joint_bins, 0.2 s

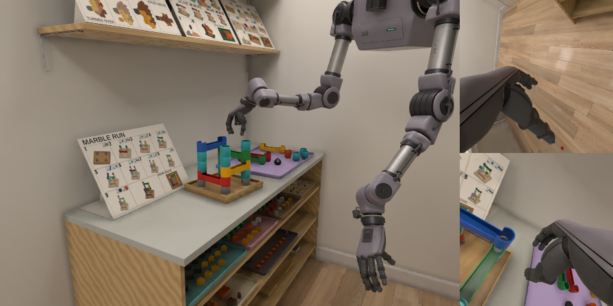R joints 8 1 89 -32 -80 66, 485 -369 965, 1 1 -100, 43 -90 0, 49, tips 15 15 124, 23 79 125, 5 79 125, -11 40 66, -27 38 59. L joints 9 9 38 148 37 -152, 324 352 662, -40 37 -84, -91 -28 31, 96, tips 15 12 123, 26 -105 124, 5 -106 125, -16 -106 122, -40 -102 103. Torso joints 636. Base. Camera 1020 961 1224, -34 -91 -24, -94 35 0

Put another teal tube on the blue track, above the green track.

104 138 146 135 129 137 132 128 128 128 128 128 128 128 128 128 128 128 128 128 128 128 128 128 128 128 128 128 255 128 128 128 128 128 128 128 128 128 128 128 128 128 128 128 128 128 128 128
